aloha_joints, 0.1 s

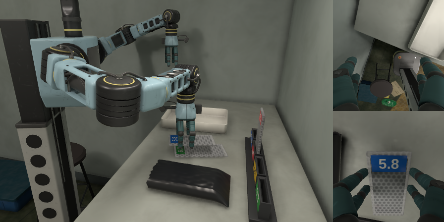R joints 76 54 -81 113 82 -91 -28, 438 -198 53, 0 0 -100, 7 100 0, 73, tips 19 -44 131, 19 45 131, -19 45 131, -19 -44 131. L joints 116 64 -93 102 -74 107 -49, 443 300 244, 0 0 -100, 0 -100 0, 112, tips 19 66 131, 19 -66 131, -19 -66 131, -19 66 131. Torso joints 641. Base. Camera 312 -908 412, 8 94 -34, 100 -9 0
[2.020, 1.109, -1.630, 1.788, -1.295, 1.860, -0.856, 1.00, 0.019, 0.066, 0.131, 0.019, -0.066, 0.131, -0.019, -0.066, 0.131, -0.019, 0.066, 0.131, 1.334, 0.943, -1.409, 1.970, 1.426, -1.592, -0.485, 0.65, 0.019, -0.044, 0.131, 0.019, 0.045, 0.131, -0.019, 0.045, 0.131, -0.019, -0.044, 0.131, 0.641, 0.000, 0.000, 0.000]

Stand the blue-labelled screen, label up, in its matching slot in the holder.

[2.020, 1.109, -1.630, 1.789, -1.295, 1.860, -0.856, 1.00, 0.019, 0.066, 0.131, 0.019, -0.066, 0.131, -0.019, -0.066, 0.131, -0.019, 0.066, 0.131, 1.338, 0.944, -1.405, 1.972, 1.432, -1.598, -0.485, 0.52, 0.019, -0.037, 0.131, 0.019, 0.037, 0.131, -0.019, 0.034, 0.131, -0.019, -0.036, 0.131, 0.641, 0.000, 0.000, 0.000]
